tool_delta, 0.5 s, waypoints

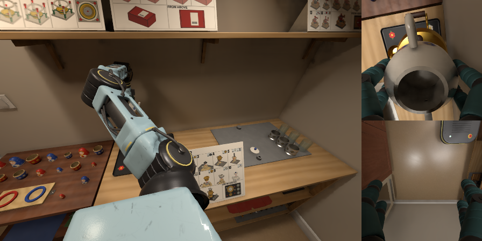R 372 248 -498, 0 100 0, -21 0 98, 112, tips 19 -66 131, 19 66 131, -19 66 131, -19 -66 131. L -315 361 621, -14 99 -1, -1 1 100, 85, tips 19 50 131, 19 -51 132, -19 -52 132, -19 49 132. Base. Head 78 36. Camera 1516, 0 59 81, 100 0 0

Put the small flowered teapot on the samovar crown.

R499500500 L504500503500501500485t500477499i501536498m501535498r501468498 B500500500
